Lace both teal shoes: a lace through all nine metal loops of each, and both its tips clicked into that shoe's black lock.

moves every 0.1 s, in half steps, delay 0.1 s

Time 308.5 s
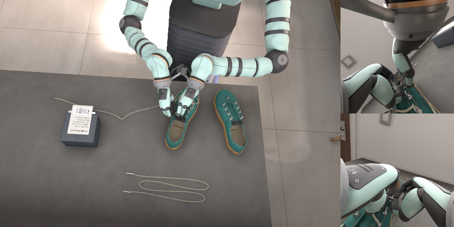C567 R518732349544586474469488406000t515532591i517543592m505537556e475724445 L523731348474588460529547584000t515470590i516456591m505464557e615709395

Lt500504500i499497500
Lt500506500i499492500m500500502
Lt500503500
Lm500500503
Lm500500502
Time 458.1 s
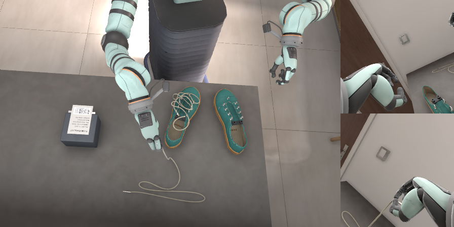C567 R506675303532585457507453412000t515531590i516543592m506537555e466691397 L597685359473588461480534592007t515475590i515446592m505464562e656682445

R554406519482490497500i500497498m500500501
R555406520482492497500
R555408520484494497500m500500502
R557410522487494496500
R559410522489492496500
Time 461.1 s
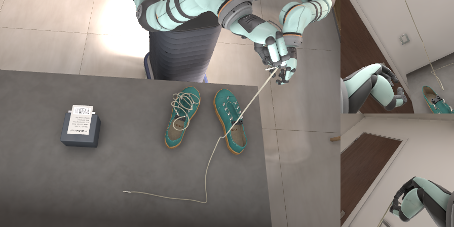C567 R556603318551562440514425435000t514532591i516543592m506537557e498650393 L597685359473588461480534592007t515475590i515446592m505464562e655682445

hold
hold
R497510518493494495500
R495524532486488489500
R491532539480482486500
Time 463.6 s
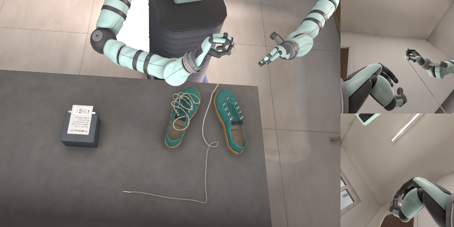C567 R555654369599484496485403521000t515532590i516543592m506537555e455692402 L585683374417534456522593531007t515475590i515446592m505464562e666677459

R502560547480470513500 L485496516474526508500
R504560547479470515500 L487496516476526508500
R504560547479472515500 L487498518477526506500
R504560547479472515500 L483496519477526506500
R504560547480472513500 L480494523477526504500
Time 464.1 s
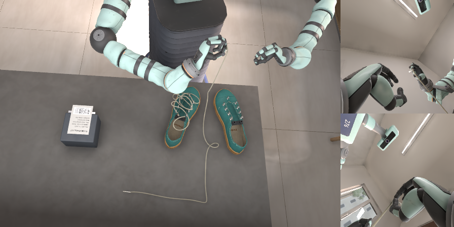C567 R556670381598496520489407534000t515532590i516543592m506537555e455690401 L582683378407521469520598506007t515475590i515446592m505464562e662680453

R504560547480472513500 L477494527477526502500
R504556547480474513500 L473494530477526502500
R503544539484478511500 L469494527477528502500
R504532527488484508500 L466496523477528502500
R502516514493490505500 L461498514477526502500
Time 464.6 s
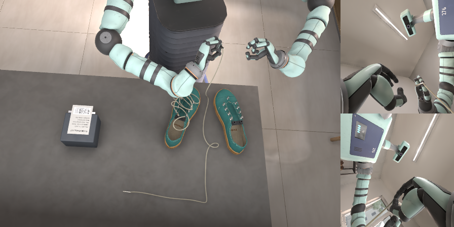C567 R557686393590512542489412547000t515532590i516543592m506537555e461691399 L574682386401513492515596477007t515475590i515446592m505464562e654684443

Rt500503499 L458498507478526500500
Ri500497498 L457498505476528500500
Rm500500501 L457500505475528502500
L459500503479524503500
L465498502484520501500
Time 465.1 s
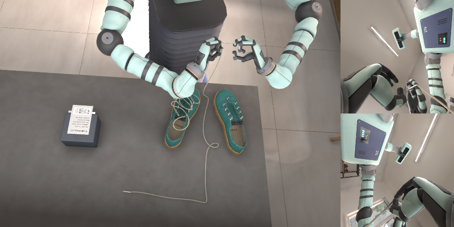C567 R557687394589513544489413548000t515532590i516543592m506537556e461690398 L562682387402512515504589454007t515475590i515446592m505464562e639685431

L479496505490512500500
hold
hold
hold
hold
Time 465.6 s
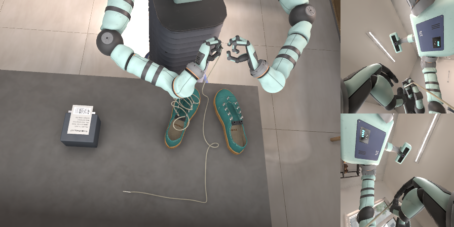C567 R557687394589513544489413548000t515532590i516543592m506537556e461690398 L560682388403513519502587450007t515475590i515446592m505464562e635685428

L500498502
hold
hold
R502496502
hold
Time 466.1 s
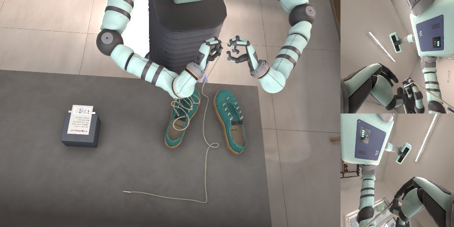C567 R558687394589513544489413548000t515532590i516543592m506537556e461690398 L560683388403513519502587450007t515475590i515446592m505464562e635685428

hold
hold
hold
hold
hold
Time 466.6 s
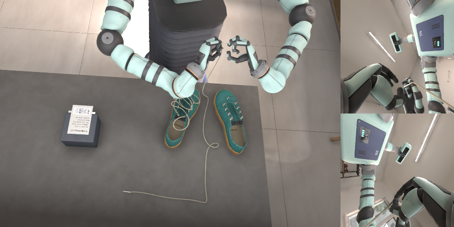C567 R558687394589513544489413548000t515532590i516543592m506537556e461690398 L560683388403513519502587450007t515475590i515446592m505464562e635685428

hold
hold
hold
hold
hold
hold
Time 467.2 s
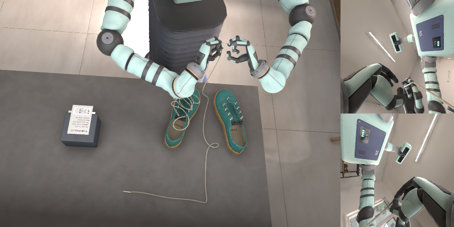C567 R558687394589513544489413548000t515532590i516544592m506537556e461690398 L560683388403513519502587450007t515475590i515446592m505464562e635685428

hold
L492500511494498501500
L485504516487498504500
L481504515489498504500
L482502511t500498501i501503500
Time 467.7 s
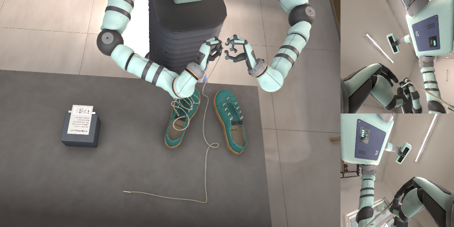C567 R558687394589513544489413548000t515532590i516544592m506537556e461690398 L558683389402512517501584445007t515475590i515446592m505464562e635686429

L489500506498498498500t500496500i501505500
Lt500496500i501505500
Li500505500
L501498504500500498500t500498500i500505500
Lt500498500i501505500
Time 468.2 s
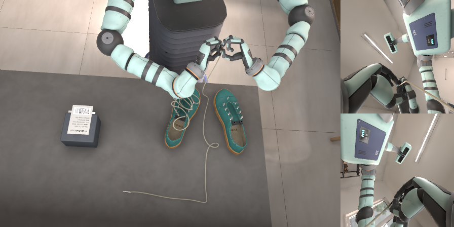C567 R558687394589513544489413548000t515532590i516544592m506537556e461690398 L556684390402514516502583444000t515471590i515453592m505464562e635686429

Lt500497500i501505499
Lt500496500
Lt500499499i500502499
Lt500496497i500504497m500500498
Lt501494496i501506496m500500497
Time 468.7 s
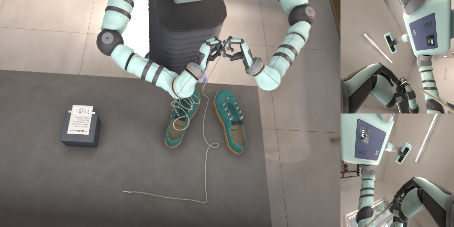C567 R558687394589513544489413548000t515532590i516544592m506537556e461690398 L556684390402514516503583445000t515469590i516457591m505464562e635686429

Rm500500501
R499498504500500498500t500500499i500500499m500500502 Lt501493497i502507496m500500497
R499498504501498496500t500497500i499505499m500501503
Rt500494500i499509499m500501503 L500496502m500500497
Ri499509500m499501503
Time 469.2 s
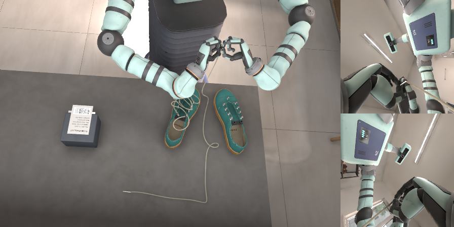C567 R557687394589511544487413547000t514531590i516546591m506537559e462691398 L556684390402514516503583445000t515469590i516457591m505464558e635686429

hold
Rm500500501 Lm500500497
Rm500499501
hold
hold
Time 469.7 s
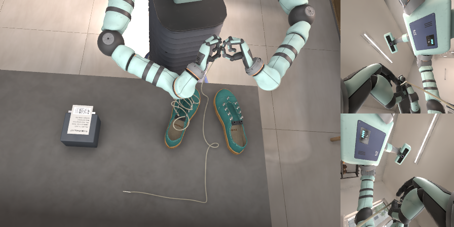C567 R558687394589511544487413547007t514526590i515554591m505537561e462691398 L556684390402514516503583445000t515469590i516457592m506464554e635686429

Rm500500501 Lm500499499
hold
hold
R500496502
R489496496
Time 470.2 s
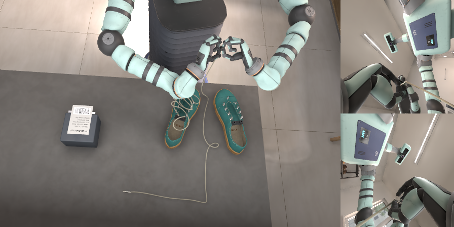C567 R557687394589511544487413547007t514526590i515554592m505537562e462691398 L556684390402514516503583445000t515469590i516457592m506463553e635686429

R475494490i500499500
R469492489
R469492489500500502500 L499498504500498500500
R471494493504504511500 L500502500501488494500
R472494497508508524500 L502506498500476488500
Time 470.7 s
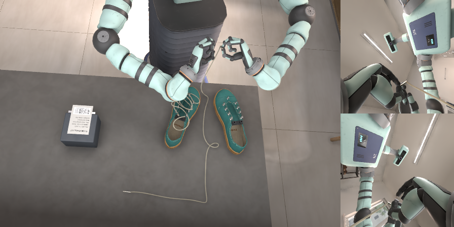C567 R551686390589513544489412547006t514526590i515553592m505537562e458689399 L556684390402514514504583445000t515469590i516457592m506463553e635686429

R471494501509510530500 L503508496500470486500
R469492501509512532500 L503508496501468484500
R470494499509512532500 L503510494503468484500e538486527
R472496497511512532500 L503510494503468484500
R477498494511512532500 L503510494501468484500
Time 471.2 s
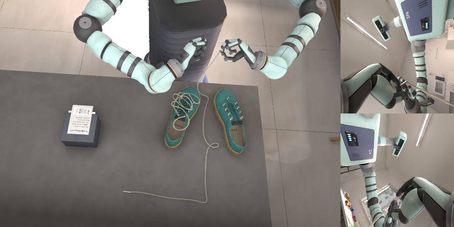C567 R542686389586537536523410537006t514526590i515553592m505537562e442677404 L556689387406530484534581452000t515469590i516457592m506463553e648683437

R481500493511512532500 L503510494501468484500
R490506490509512532500 L501510494501468484500
R496512485509512532500 L499510496501468484500
R501516482511512532500 L501510494501468484500
R503518480511512532500 L501510494501468484500
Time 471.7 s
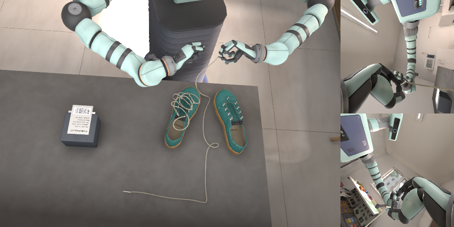C567 R539690385575558531553419524006t514526590i515553592m505537562e438667405 L557693383421544458558574467000t515469590i516457592m506463553e655681444

R503516482512516526500 L499510494501468484500
R503514484515520521500 L499510494501468484500
R502512488518524515500 L499512494501466484500
R499512492521528510500 L499512494501466484500
R499512492519530505500 L499510494502466488500
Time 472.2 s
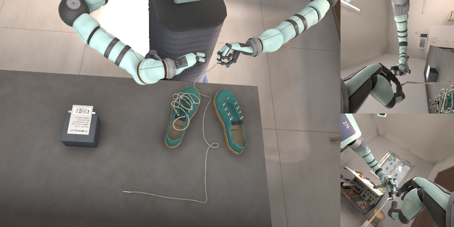C567 R539695380569567528570428498006t514526590i515553592m505537562e436663407 L557697380445555437576565489000t515469590i516457592m506463553e658679447

R499510492520530503500 L497512491505466493500
R500510490520530503500 L499512492508466499500
R502510490519530505500 L499512492509466506500
R501510492519530505500 L500512490510468510500
R501508492520530503500 L500512490510468510500
